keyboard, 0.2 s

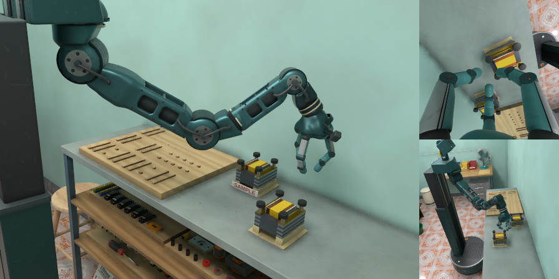R 292 451 997, 0 100 0, -99 0 15, 32, tips 0 -25 152, 21 12 152, -21 12 153. Base. Camera 665, 2 36 93, 100 -5 0

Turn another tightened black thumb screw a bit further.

> a1 f18 w1
